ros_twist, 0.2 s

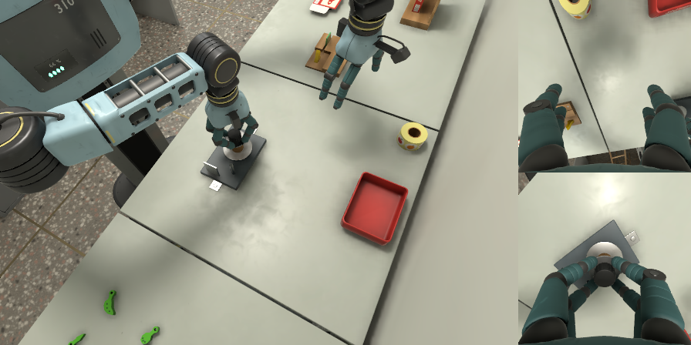R 396 139 71, 1 0 -100, 33 94 1, 17, tips 20 -17 131, 19 17 131, -19 17 131, -19 -17 131. L 525 373 142, 0 0 -100, 0 -100 0, 112, tips 19 66 131, 19 -66 131, -19 -66 131, -19 66 131. Base. Camera 740 -75 658, -36 28 -89, 72 69 -8

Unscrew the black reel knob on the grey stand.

right_twist: {linear: {x: 0.001, y: 0.001, z: 0.006}, angular: {x: 0.00, y: -0.01, z: -0.68}}
right_gripper: {position: 0.026}
right_thumb: {thumb_x: 0.000, thumb_y: -0.069, thumb_z: 0.022}
right_index: {index_x: 0.000, index_y: 0.102, index_z: 0.037}
right_middle: {middle_x: 0.000, middle_y: 0.100, middle_z: 0.038}
right_ring: {ring_x: 0.000, ring_y: -0.098, ring_z: 0.037}
left_twist: {linear: {x: 0.000, y: 0.000, z: 0.000}, angular: {x: 0.00, y: 0.00, z: 0.00}}
left_gripper: {position: 0.112}
left_thumb: {thumb_x: 0.000, thumb_y: 0.000, thumb_z: 0.000}
left_index: {index_x: 0.000, index_y: 0.000, index_z: 0.000}
left_middle: {middle_x: 0.000, middle_y: 0.000, middle_z: 0.000}
left_ring: {ring_x: 0.000, ring_y: 0.000, ring_z: 0.000}
cmd_vel: {linear: {x: 0.000, y: 0.000}, angular: {z: 0.00}}
